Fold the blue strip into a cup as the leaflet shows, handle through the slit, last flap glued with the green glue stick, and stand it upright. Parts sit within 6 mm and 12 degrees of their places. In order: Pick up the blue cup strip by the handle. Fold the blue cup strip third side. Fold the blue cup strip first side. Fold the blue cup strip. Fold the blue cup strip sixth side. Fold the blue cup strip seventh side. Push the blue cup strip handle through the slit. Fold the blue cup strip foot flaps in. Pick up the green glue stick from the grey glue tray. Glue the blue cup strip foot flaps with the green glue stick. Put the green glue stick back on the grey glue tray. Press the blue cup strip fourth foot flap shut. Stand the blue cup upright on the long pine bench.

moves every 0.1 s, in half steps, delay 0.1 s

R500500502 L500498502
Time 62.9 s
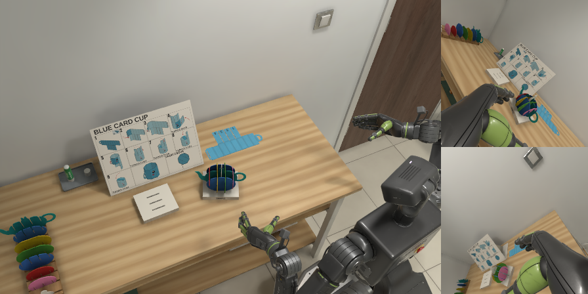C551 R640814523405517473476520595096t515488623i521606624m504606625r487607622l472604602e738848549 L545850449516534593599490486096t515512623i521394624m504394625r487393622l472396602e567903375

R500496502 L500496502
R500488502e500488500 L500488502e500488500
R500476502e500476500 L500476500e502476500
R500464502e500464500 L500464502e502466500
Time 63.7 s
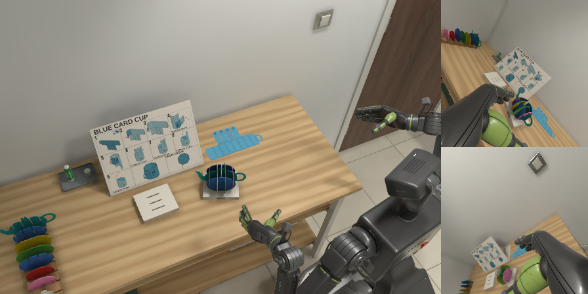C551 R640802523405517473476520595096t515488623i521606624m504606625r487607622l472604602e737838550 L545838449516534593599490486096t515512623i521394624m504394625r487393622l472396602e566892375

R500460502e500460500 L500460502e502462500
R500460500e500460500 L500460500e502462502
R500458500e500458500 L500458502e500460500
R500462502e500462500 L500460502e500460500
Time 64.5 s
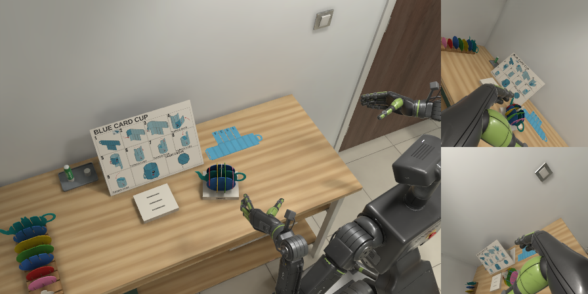C551 R640784523405517473476520595096t515488623i521606624m504606625r487607622l472604602e737820550 L545820449516534593599490486096t515512623i521394624m504394625r487393622l472396602e566874374

R502458502e502458500 L502458502e502458500
R502458500e500458500 L502456502e500458500
R500456500e500458500 L502456500e498458500
R500458500e500460500 L500458500e500460500
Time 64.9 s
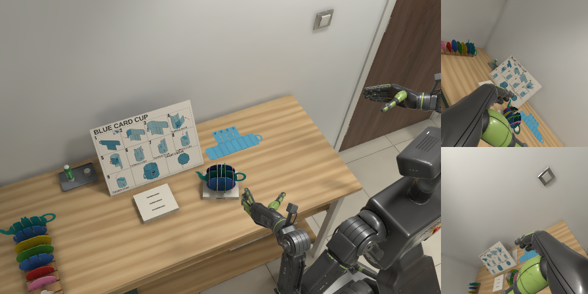C551 R640775523405517473476520595096t515488623i521606624m504606625r487607622l472604602e737811550 L545811449516534593599490486096t515512623i521394624m504394625r487393622l472396602e566865375

R500466502e504466499 L500466500e506466501
R502476502e508472497 L500476502e512476502
R502488502e506484497 L502486502e508488503
hold
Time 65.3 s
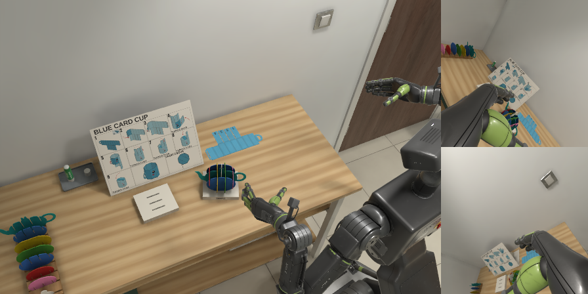C551 R640769523405517473476520595096t515488623i521606624m504606625r487607622l472604602e737803550 L545805449516534593599490486096t515512623i521394624m504394625r487393622l472396602e567858375

hold
hold
hold
hold
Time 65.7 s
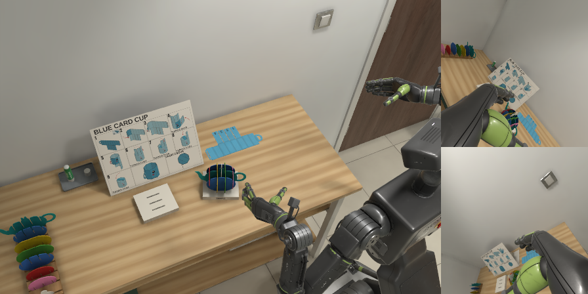C551 R640769523405517473476520595096t515488623i521606624m504606625r487607622l472604602e738803549 L545805449516534593599490486096t515512623i521394624m504394625r487393622l472396602e568858375

B501501494
B503504479
B505507461
B507510447
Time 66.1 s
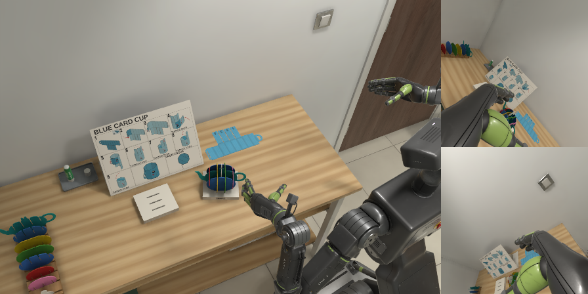C551 R643769524404517477480520596096t515488623i521606624m504606625r487607622l472604602e740803548 L545804454520534592598490482096t515512623i521394624m504394625r487393622l472396602e565858378

B509511440
B509512437
B508511442
B506509452
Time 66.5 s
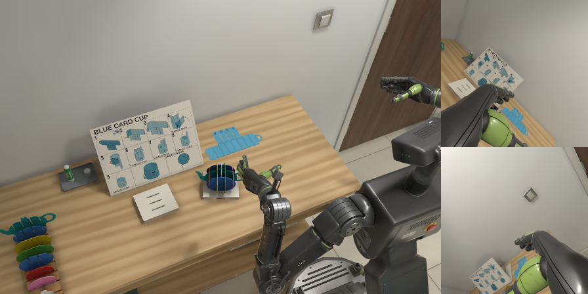C551 R652769528402517494498520598096t515488623i521606624m504606625r487607622l472604602e752803534 L543805476536534587593490465096t515512623i521394624m504394625r487393622l472396602e550858397

B504505468
hold
hold
hold
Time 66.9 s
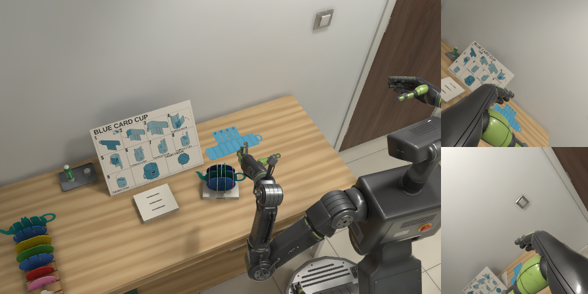C551 R656769529402517502505520598096t515488623i521606624m504606625r487607622l472604602e758803525 L544805486543534584590490458096t515512623i521394624m504394625r487393622l472396602e544858409

hold
L498500500
hold
hold
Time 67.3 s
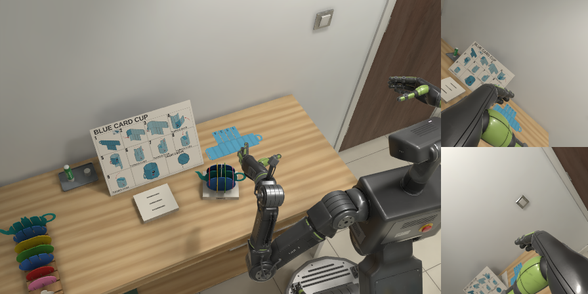C551 R657769529402517502505520598096t515488623i521606624m504606625r487607622l472604602e758803525 L544805486543534584590490458096t515512623i521394624m504394625r487393622l472396602e544858408

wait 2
Li499500500m500507500r500502500
Li497500500m500533494r500520501l501508504
Li495500500m501555473r501551487l503537506
Li495500500m502550457r502562458l507561486
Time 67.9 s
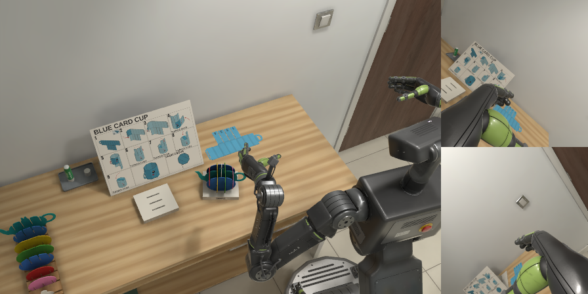C551 R657769529402517502505520598096t515488623i521606624m504606625r487607622l472604602e758803525 L544805486543534584590490458091t515512623i519394624m504417623r487406623l472401605e544858408

Lm502527461r502542447l506553460
Lr502515463l505526456
Lm500502493r501501486l501504474
Lm500501495l500500492
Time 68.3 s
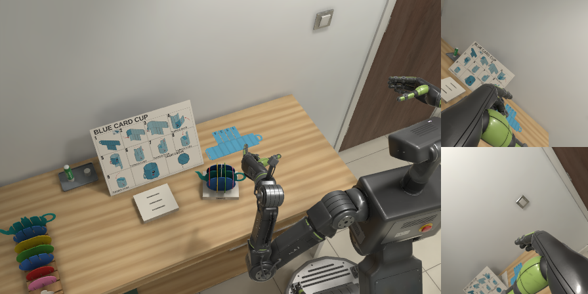C551 R657769529402517502505520598096t515488623i521606624m504606625r487607622l472604602e758803525 L544805486543534584590490458072t515512623i515395624m506456579r490460570l479462567e544858408

Lr500500498l500500498
Lm500500497r500500498l500500498
Lr500500498
Lr500500498l500500498
Ll500500498
Lr500499499
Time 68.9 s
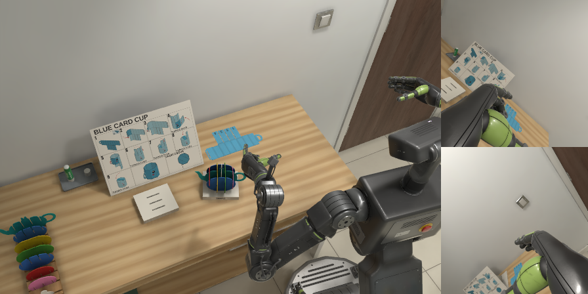C551 R657769529402517502505520598096t515488623i521606624m504606625r487607622l472604602e758803525 L544805486543534584590490458072t515512623i515395624m506456575r490460567l479461561e544858408

Ri501500500r500492501l500499501
Ri502500500m501500500r500462496l502480507
Rm502500500r502437471l505448498
Ri502500500m502500500r502447450l507438471
Rr502474452l505459452
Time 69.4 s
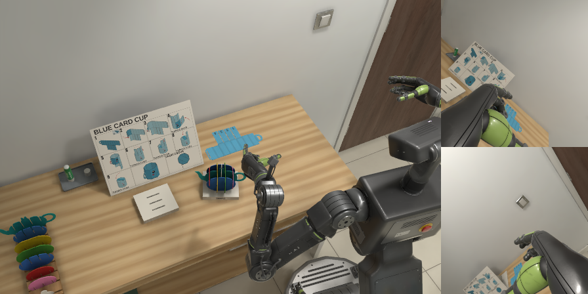C551 R657769529402517502505520598096t515488623i523605624m505606625r487566616l474580609e758803525 L544805486543534584590490458072t515512623i515395624m506456575r490460566l479461560e544858408

Rr501496473l502487464
Rl500500483
Rr500500497
Rr500500499l500501497
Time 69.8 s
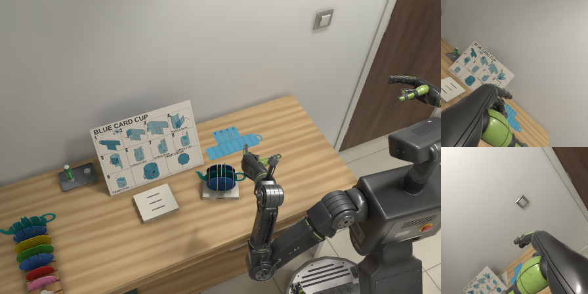C551 R657769529402517502505520598096t515488623i524605624m506606625r490540567l478538563e758803525 L544805486543534584590490458072t515512623i515395624m506456575r490460566l479461560e544858408

Rl501500498
Rl501501499
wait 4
L498498502
L495500507502502498500
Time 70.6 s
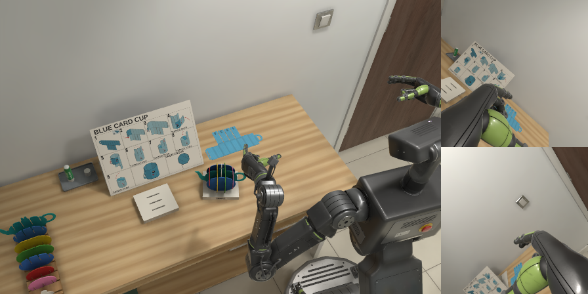C551 R657769529402517502505520598096t515488623i524605624m506606625r490540566l479539560e758803525 L544805486543534584590490458072t515512623i515395624m506456575r490460566l479461560e544858408

L492502511501504496500e500506512
L486502518503504495500e501508518
L481502525503506495500e499508520
L478506531503508493500e499510522
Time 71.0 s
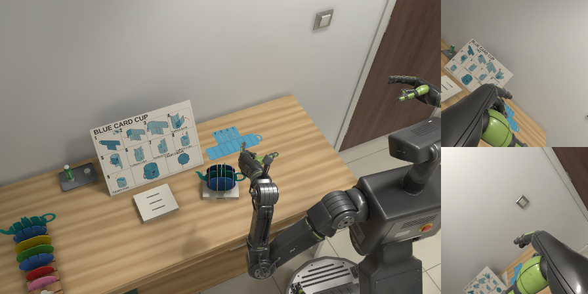C551 R657769529402517502505520598096t515488623i524605624m506606625r490540566l479539560e758803525 L541805489546531583589488455072t515512623i515395624m506456575r490460566l479461560e544859411

L475512538503508492500e500512528
L472516546503508492500e501514532
L472520555503510492500e501512536
L473526565503510492500e502512540
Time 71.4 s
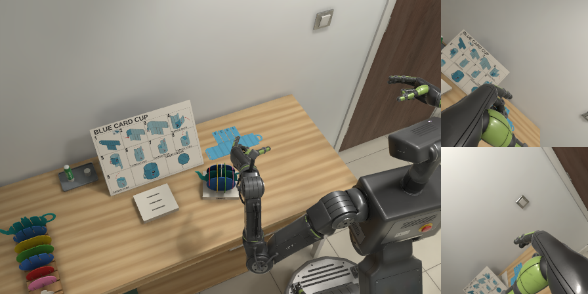C551 R657769529402517502505520598096t515488623i524605624m506606625r490540566l479539560e758803525 L536808498554526580584484449072t515512623i515395624m506456575r490460566l479461560e544861417

L476532572501510494500e502512544
L482538582499512494500e501512550
L487546593499512496500e502510554
L494554600498512498500e504508554
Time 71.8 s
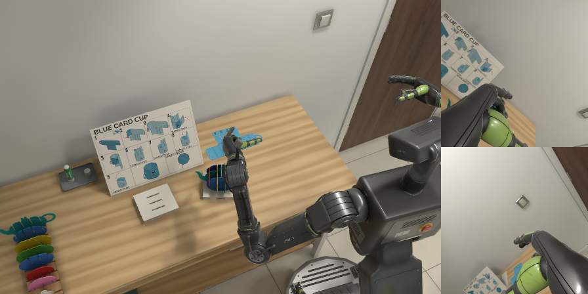C551 R656769529402517502505520598096t515488623i524605624m506606625r490540566l479539560e758803525 L531816514563523575578479441072t515512623i515395624m506456575r490460566l479461560e544863426

L505558604494514501500e504504558
L516562607492514503500e503500560
L524570612491514507500e505498562
L534572610490516512500e505494562
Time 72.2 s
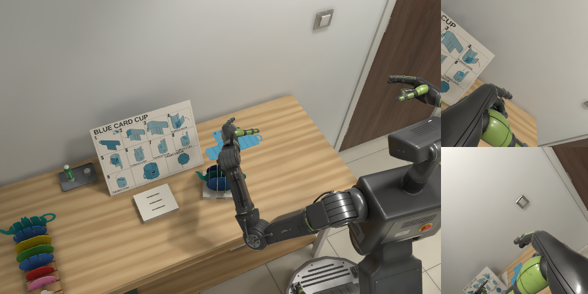C551 R656769529402517502505520598096t515488623i524605624m506606625r490540566l479539560e758803525 L533830538570527566571477433072t515512623i515395624m506456575r490460566l479461560e544864439

L544574607488516516500e505490562
L549578602487516520500e507488560
L552578593487516524500e507486560
L553576585488516526500e506482558
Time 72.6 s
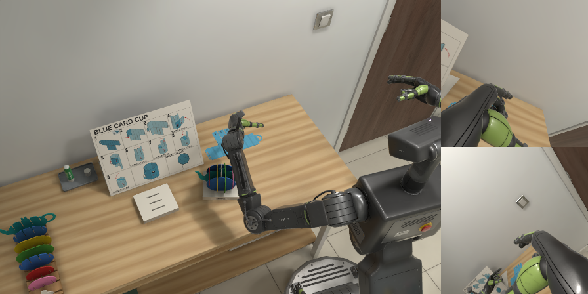C551 R656769529402517502505520598096t515488623i524605624m506606625r490540566l479539560e758803525 L543848560574541553564479426072t515512623i515395624m506456575r490460566l479461560e545862453

L551574575488516528500e508480555
L548572568488516532500e508476553
L541570557489516534500e507476549
L531564548489516536500e507476546
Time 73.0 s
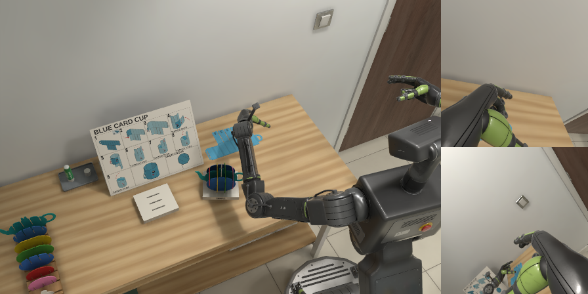C551 R657769529402517502505520598096t515488623i524605624m506606625r490540566l479539560e758803525 L554865576569561538557486419072t515512623i515395624m506456575r490460566l479461560e547857465

L524558539489514536500e506474544
L517550532491512534500e507474537
L508544527492512531500e507476533
L501538520492512531500e506478529
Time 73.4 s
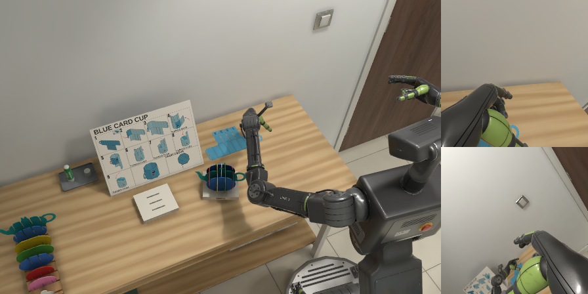C551 R657769529402517502505520598096t515488623i524605624m506606625r490540566l479539560e758803525 L558879584555579526551493414072t515512623i515395624m506456575r490460566l479461560e548852474

L498530516494510529500e506480525
L496522513496508525500e505480521
L493516509497506519500e507486517
L493510505498504514500e504490514
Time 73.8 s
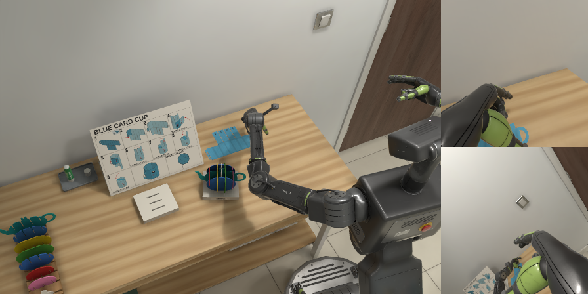C551 R657769529402517502505520598096t515488623i524605624m506606625r490540566l479539560e758803525 L557886588539590519544499410072t515512623i515395624m506456575r490460566l479461560e550847480

L494508503497504510500e503492510
L498502500499502506500e503494506
hold
hold
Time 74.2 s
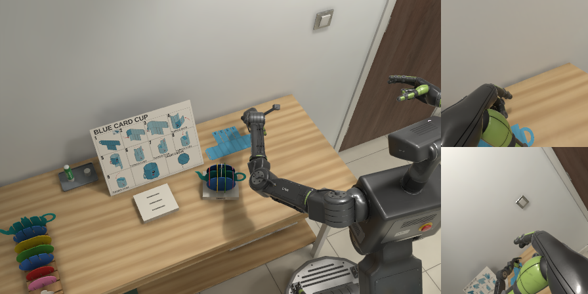C551 R657769529402517502505520598096t515488623i524605624m506606625r490540566l479539560e758803525 L555888589534593517543501410072t515512623i515395624m506456575r490460566l479461560e550845482

hold
hold
hold
L499496496
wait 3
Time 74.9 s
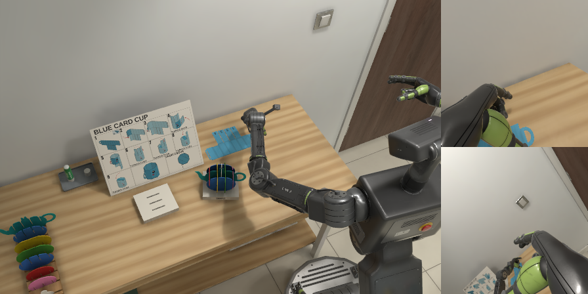C551 R657769529402517502505520598096t515488623i524605624m506606625r490540566l479539560e758803525 L555888588534593517543501410072t515512623i515395624m506456575r490460566l479461560e550845481

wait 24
L501504496t500491502i500515502
L501510496t500488501i500517498
L501514496500502502500t500488501i500515496
L503514495t500491498i501513484
L503514495t500490492i501510485
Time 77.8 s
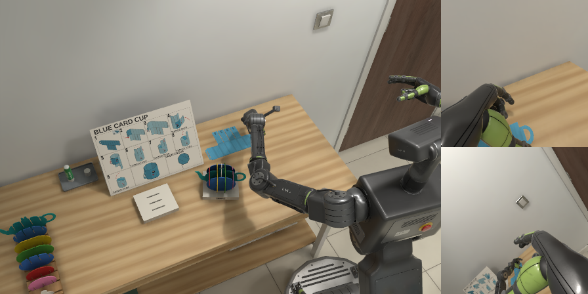C551 R657769529402517502505520598096t515488623i524605624m506606625r490540566l479539560e758803525 L556890588533593516542501409051t515501625i515412622m506456575r490460566l479461560e550846481

L501512496t500488484i500503492
L501512496t501489487i499498500
L501514496t500493500i501507497m500500498r500500499l500499498
L501514496t500502501i501502497m501500500r499500500l500500499
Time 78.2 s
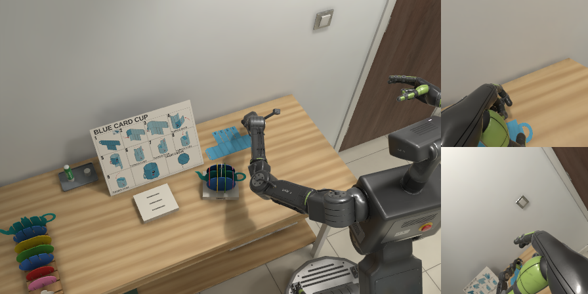C551 R657769529402517502505520598096t515488623i524605624m506606625r490540566l479539560e758803525 L556893587533593516542501409033t516486611i515420610m506456575r490460566l479461560e551848481

L501512496t499500499i500501500
L501512496500502500500t500500493i500497500m500500501
L501514496
L501514496r501500500
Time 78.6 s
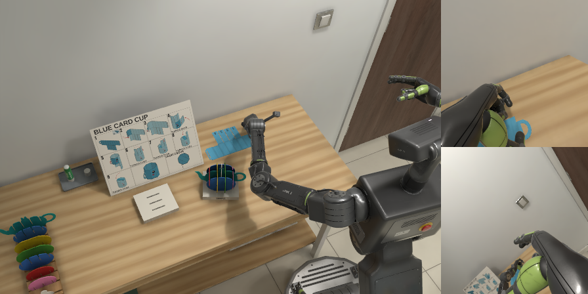C551 R657769529402517502505520598096t515488623i524605624m506606625r490540566l479539560e758803525 L556897587533593516541501409030t516485610i516423609m507456574r489460566l478461559e551849480

L503514495
L503514495
L501512496
L501512496
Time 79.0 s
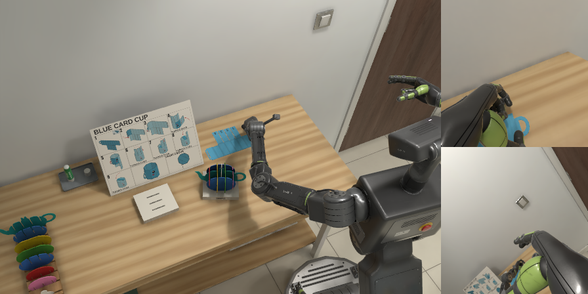C551 R657769529402517502505520598096t515488623i524605624m506606625r490540566l479539560e758803525 L557900586534593516541501409030t516485607i516422607m506456574r490460566l478461559e552850480

L501512496
hold
L500500498
hold
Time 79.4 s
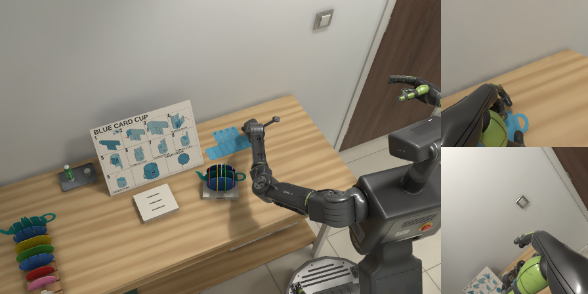C551 R657769529402517502505520598096t515488623i524605624m506606625r490540566l479539560e758803525 L557903586533593516541501409030t516485607i516422607m506456574r490460566l478461559e553851480

hold
L502512500498502498500
L502524500496502499500
L502526500
L500520498
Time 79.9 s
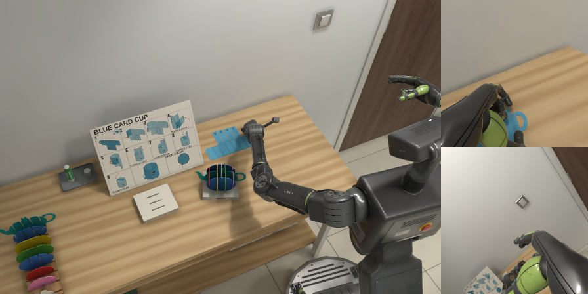C551 R657769529402517502505520598096t515488623i524605624m506606625r490540566l479539560e758803525 L557906586534593514540499408030t516485607i516422607m506456574r490460566l478461559e555852481

L501512496
hold
L500498498
hold
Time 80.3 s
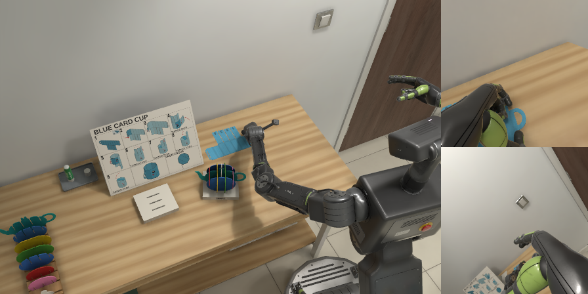C551 R657769529402517502505520598096t515488623i524605624m506606625r490540566l479539560e758803525 L557909586534593514540499408030t516485607i516422607m506456574r490460566l478461559e556852482

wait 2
L500498498
L500500498
L500502498
L502502498
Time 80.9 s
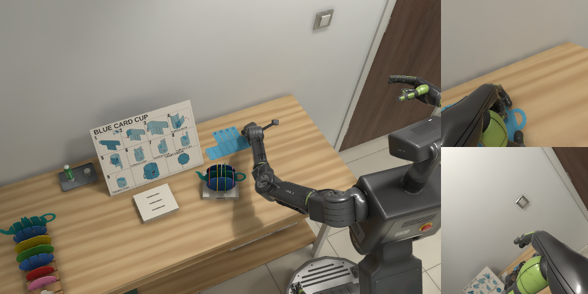C551 R657769529401517502505520598096t515488623i524605624m506606625r490540566l479539560e758803525 L557909586534593514540499408030t516485607i516422607m506456574r490460566l478461559e556852482

L502502498
L500504498
L499504496
L499504496
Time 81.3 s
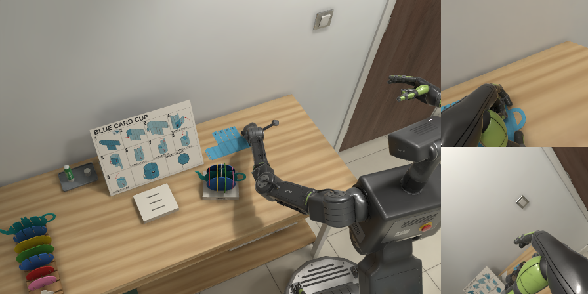C551 R657769529401517502505520598096t515488623i524605624m506606625r490540566l479539560e758803525 L557910586534593514540499408030t516485607i516422607m506456574r490460566l478461559e556853482

Lt499500500
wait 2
Lt499496499i500505500
hold
L500502498500500500500t500495499i500505500
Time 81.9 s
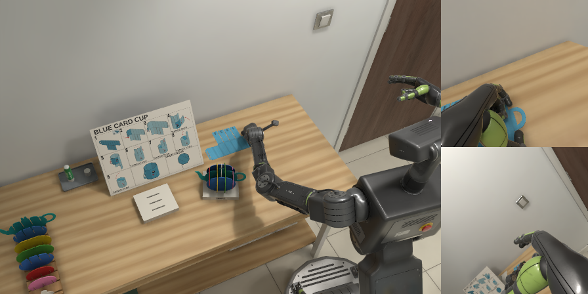C551 R657769529401517502505520598096t515488623i524605624m506606625r490540566l479539560e758803525 L557911586534593514540499409029t517484607i516423607m506456574r490460566l478461559e557853482

Lt500495500i500505500
hold
L501502496t500500501i500500501
Lt500497499i501504499m500500499r500500499
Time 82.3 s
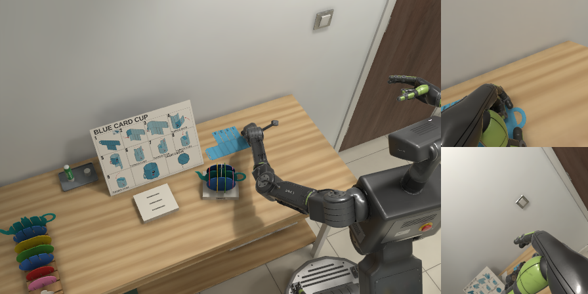C551 R657769529401517502505520598096t515488623i524605624m506606625r490540566l479539560e758803525 L557911586534593514540499409022t517480607i517428608m506456574r490460566l478461559e557853482

Lt500492498i501509497m500500497r500500497l501499498
Lt500489497i502513495
Lm500500497r500500497l501499497
Lt501487496i503514495m500500497r500500497
L502504498i502514495m500500497l500500498
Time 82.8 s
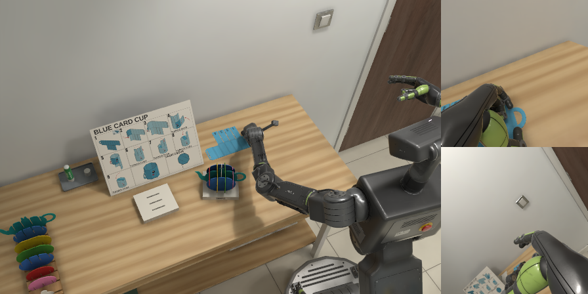C551 R657769529401517502505520598096t515488623i524605624m506606625r490540566l479539560e758803525 L557911586534593514540499409022t517479607i517428608m506456571r491460563l479460556e557853482

Lm500500497r499500497l500500498
hold
Lt500487496m500500497r500500497l500499498
hold
Lm500500497r500499498l500499498
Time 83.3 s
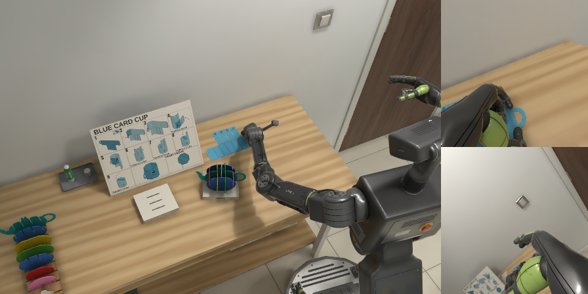C551 R657769529401517502505520598096t515488623i524605624m506606625r490540566l479539560e758803525 L557911586534593514540499409022t517480607i517428608m506456567r490460559l479460554e557853482

L499500496500500498500
L499492496501500496500m500499498r500499499l500499498
L499482496503500493500
L499474496503500493500t500491497i502510496m500499498r500499499
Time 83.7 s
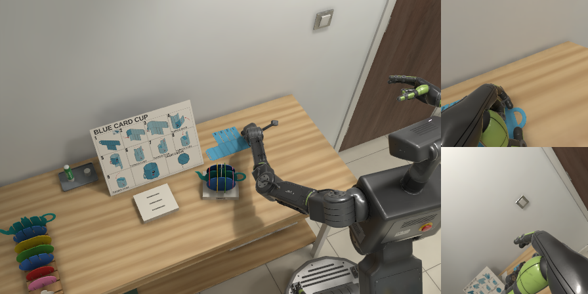C551 R657769529402517502505520598096t515488623i524605624m506606625r490540566l479539560e758803525 L557910586536592514540498409022t517480607i517428608m506456564r490459557l478459552e556853482

L499472496503500493500t499494498i501507498
L500470498505500491500r499499499
L500470498505500491500r499499499
L498470498505500491500
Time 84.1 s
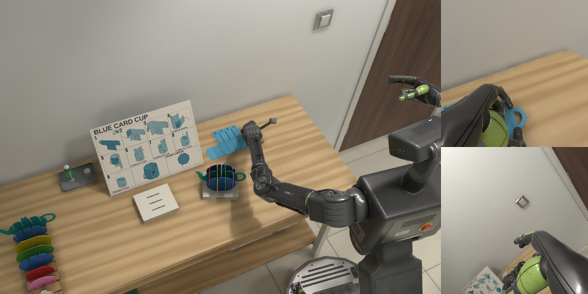C551 R657769529401517502505520598096t515488623i524605624m506606625r490540566l479539560e758803525 L557905586541590517540499409023t517479607i517428608m506455562r490458556l478458551e554852480

L498466498504500489500
L497462496504500487500
L499458496506500487500
L497458496506500487500
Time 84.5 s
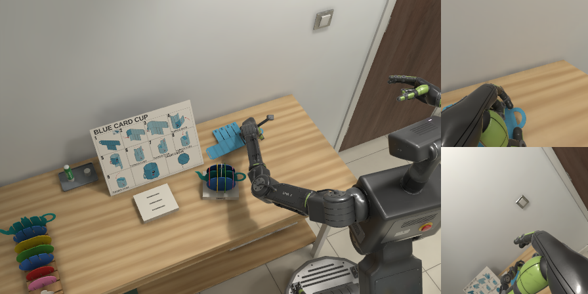C551 R657769529402517502505520598096t515488623i524605624m506606625r490540566l479539560e758803525 L557898586548586519540498409023t516479607i517428608m506455562r490457556l478458551e552852479

L497458496506500487500
L497456496506500487500
L497456496506500485500
L497454496506500485500
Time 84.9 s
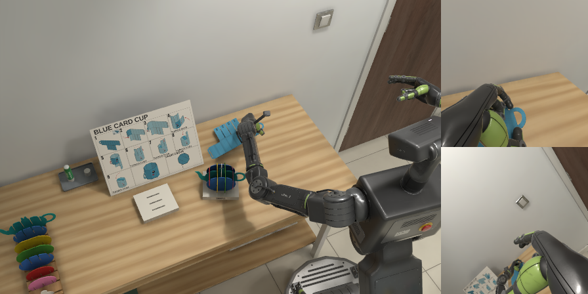C551 R657769529402517502505520598096t515488623i524605624m506606625r490540566l479539560e758803525 L557889586556580523540499409023t516479607i517428608m506455562r490457556l478458551e550851477

L497454496508500485500
L495454497508500485500
L495454495508500485500
L495454495508500483500
